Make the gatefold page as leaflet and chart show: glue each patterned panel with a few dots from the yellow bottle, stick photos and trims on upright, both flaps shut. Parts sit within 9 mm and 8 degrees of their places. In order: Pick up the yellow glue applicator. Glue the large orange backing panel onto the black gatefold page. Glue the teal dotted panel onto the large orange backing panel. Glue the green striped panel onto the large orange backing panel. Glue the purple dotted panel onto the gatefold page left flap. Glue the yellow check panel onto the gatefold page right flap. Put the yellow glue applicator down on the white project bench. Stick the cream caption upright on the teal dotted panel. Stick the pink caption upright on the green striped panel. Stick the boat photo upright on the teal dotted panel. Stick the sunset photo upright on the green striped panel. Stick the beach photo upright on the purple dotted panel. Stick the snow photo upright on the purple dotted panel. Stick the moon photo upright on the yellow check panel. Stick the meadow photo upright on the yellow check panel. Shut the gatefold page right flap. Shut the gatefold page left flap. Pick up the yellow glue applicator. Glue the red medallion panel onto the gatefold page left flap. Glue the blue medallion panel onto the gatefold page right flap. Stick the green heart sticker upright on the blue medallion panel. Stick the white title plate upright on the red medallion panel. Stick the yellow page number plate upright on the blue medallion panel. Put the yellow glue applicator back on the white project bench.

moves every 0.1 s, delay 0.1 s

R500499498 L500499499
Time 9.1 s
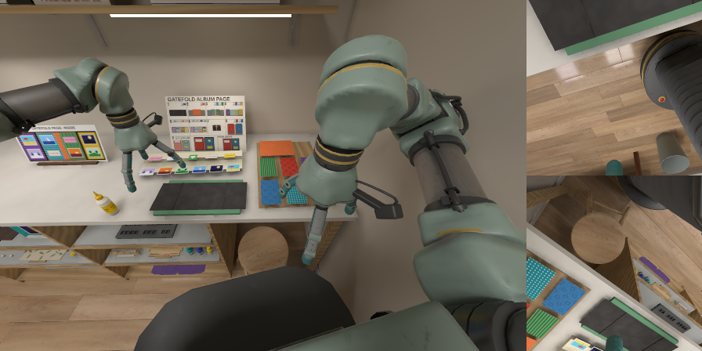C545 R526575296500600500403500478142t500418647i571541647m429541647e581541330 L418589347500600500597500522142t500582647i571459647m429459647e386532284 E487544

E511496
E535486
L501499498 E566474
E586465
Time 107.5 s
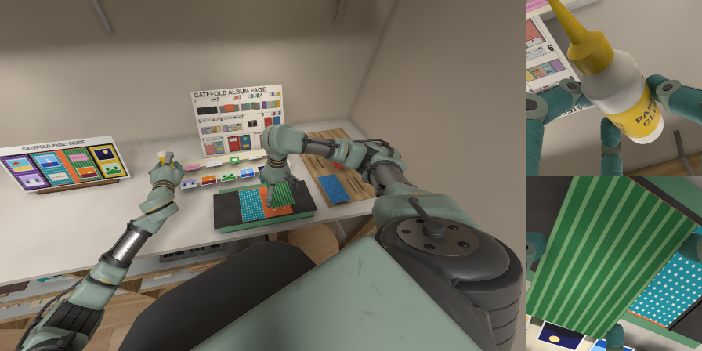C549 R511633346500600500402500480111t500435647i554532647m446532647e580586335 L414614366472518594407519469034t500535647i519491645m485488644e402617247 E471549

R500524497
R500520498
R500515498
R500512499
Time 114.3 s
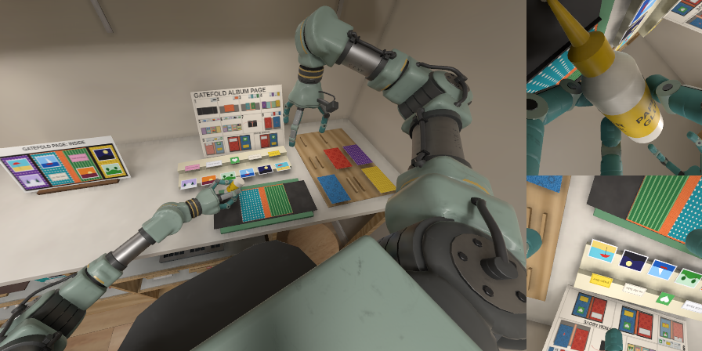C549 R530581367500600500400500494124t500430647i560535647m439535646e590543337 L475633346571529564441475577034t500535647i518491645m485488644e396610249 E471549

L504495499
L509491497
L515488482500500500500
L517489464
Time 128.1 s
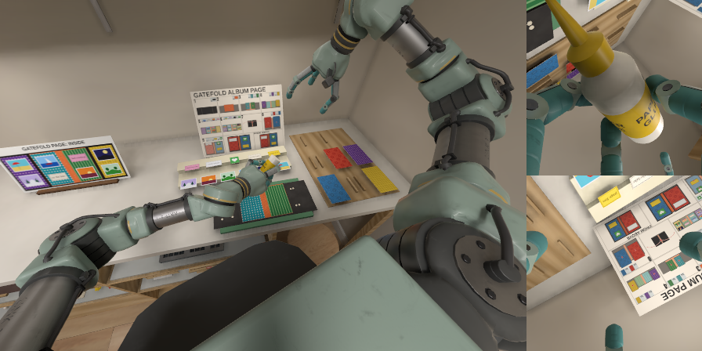C549 R539559389468587537447451570116t500434647i557533647m443533647e604543328 L497608347550538578424476560034t500535647i519491645m485488644e403589274 E471549

R521485522500533523500 L426496477500488501500
R523488521499532523500 L427496477500488500500
R525491520498531524500 L427496477500488500500
R527493519497531524500 L428496477501488500500
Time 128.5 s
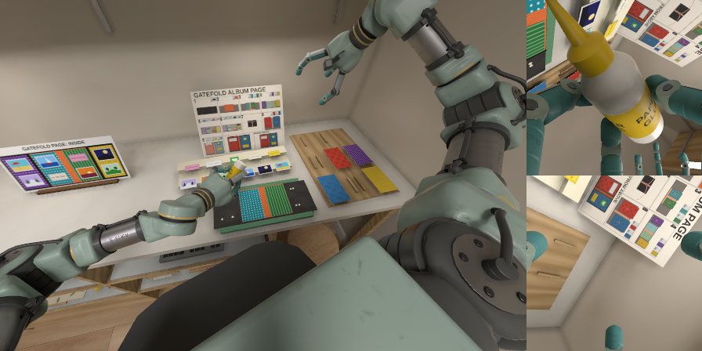C549 R546554397463579549489444582116t500434647i557533646m443533647e610545323 L474607340539538584416476550034t500535647i519491645m485488644e386589257 E471549

R528497519496531525500 L427496477501488500500
R529499518495531525500 L428497477502488500500
R531503518494531525500 L427496478503488500500
R531506517493530524500 L428497478503489500500
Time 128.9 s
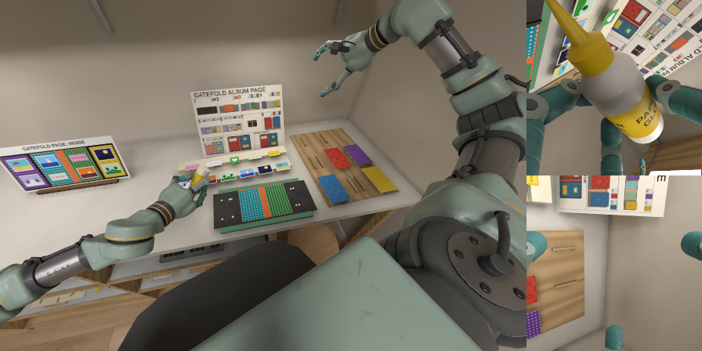C549 R558554406461569561544456578116t500434647i557533646m443533647e615547318 L443606331524536590409476534034t500535647i519491645m485488644e372587237 E471549

R532510516492530525500 L427496478504489500500e477484440
R533513515491530525500 L428497477504489499500e481482441
R534517515491530525500 L428496477504489499500e486483442
R535521514491530524500 L431497478503491499500e490483446
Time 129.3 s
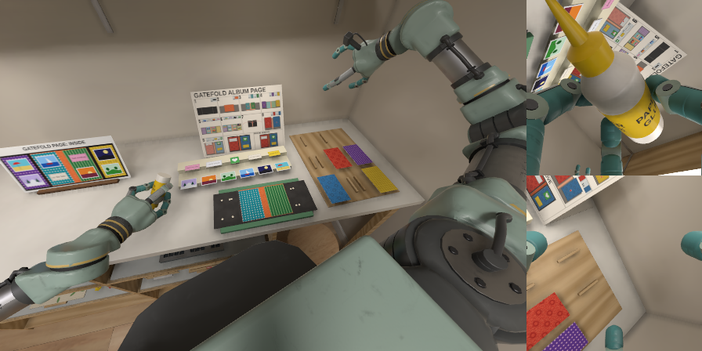C549 R569558412464565567577480560116t500434647i557533646m443533647e619548314 L420605325513532594406475522034t500535647i519491645m485488644e365581214 E471549

R535524513490530524500 L436496480503494499500e493481453
R535527511490530524500 L447496484502496500500
R535531510489529524500 L460495488
R535534509489529524500 L478496493
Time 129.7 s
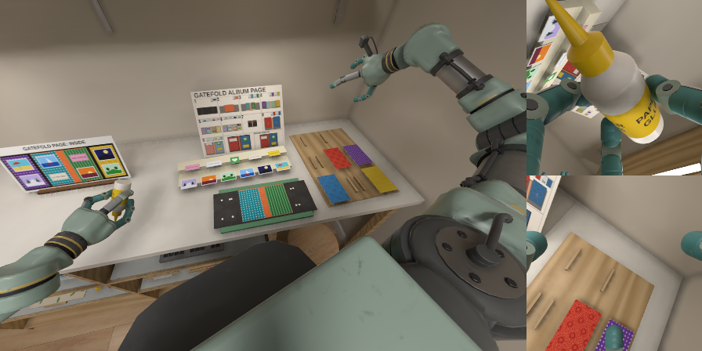C549 R582567417471564571595513527116t500434647i557533646m443533647e621550311 L398604319506530595404475514034t500535647i519491645m485488644e363574199 E471549

R536538508488530524500
R534541506488530524500 L499499498
R534545504487530523500
R533547502487530522500
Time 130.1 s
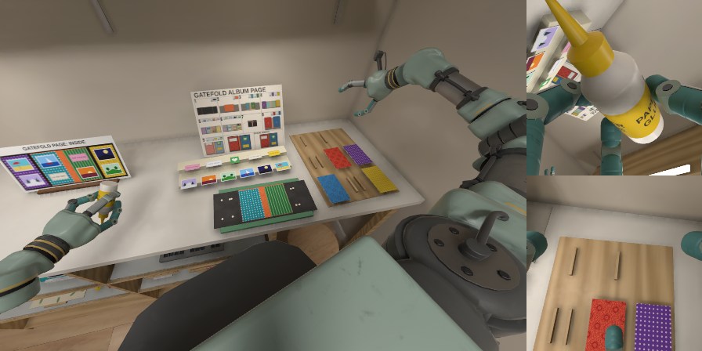C549 R595582421478567571589543487116t500434647i557533646m443533647e622551310 L394604318506529595404475514034t500535647i519491645m485488644e363573198 E471549

R533550500486530522500
R531553499486530522500
R530557497485530521500
R528559496485530520500
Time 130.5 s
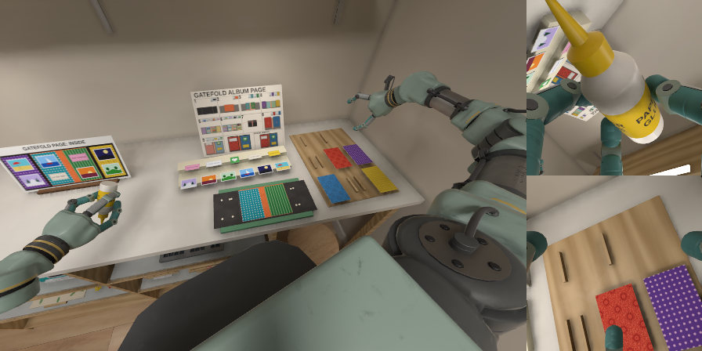C549 R607602421484574565561560448116t500434647i557533646m443533647e620554313 L394604317506529595404475513034t500535647i519491645m485488644e363573198 E471549

R526558494486528518500
R521551494488524515500
R516540494491518511500
R508523495494510506500
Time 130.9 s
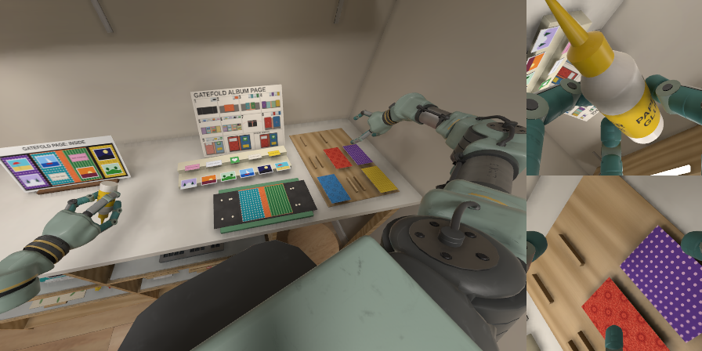C549 R617625419487582556523557421116t500434647i557533646m443533647e615560318 L394604317506530595404475514034t500535647i519491645m485488644e363573197 E471549

hold
R500500498500501500500
hold
hold
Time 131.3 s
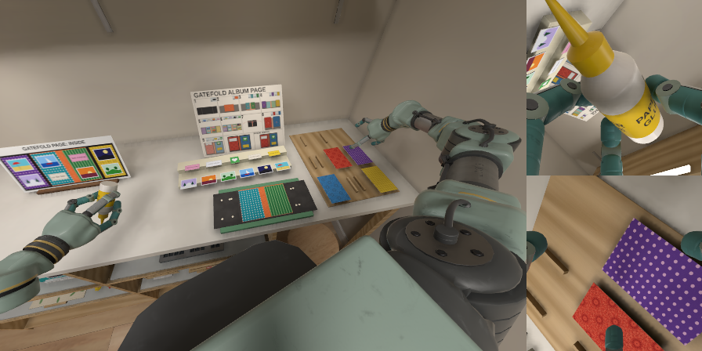C549 R618628419487583555519556419116t500434647i557533646m443533647e614561319 L394604317506529595404475514034t500535647i519491645m485488644e363573197 E471549

R500498499500500500500
hold
hold
hold
